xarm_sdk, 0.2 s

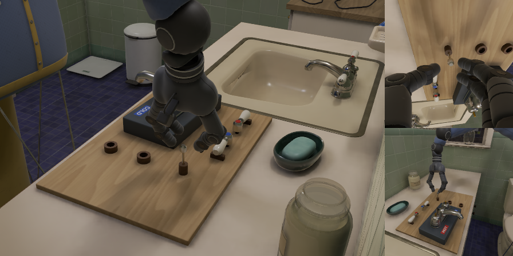R 698 -79 99, -16 34 -93, -99 -8 14, 31, tips 0 -27 177, 15 26 179, -15 26 178. Camera 1051 -683 543, -42 74 -52, 86 51 3
arm.set_servo_cartesian([698.2, -78.7, 99.4, 171.3, 20.2, -88.6])
arm.set_gripper_position(172)
arm.move_thumb(0.0, -27.4, 176.8)
arm.move_index(15.2, 25.5, 178.7)
arm.move_middle(-15.2, 26.1, 178.4)

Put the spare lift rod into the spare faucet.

arm.set_servo_cartesian([698.5, -78.8, 83.2, 171.4, 20.2, -88.6])
arm.set_gripper_position(145)
arm.move_thumb(0.0, -24.1, 176.2)
arm.move_index(15.2, 22.3, 178.1)
arm.move_middle(-15.2, 23.1, 177.8)
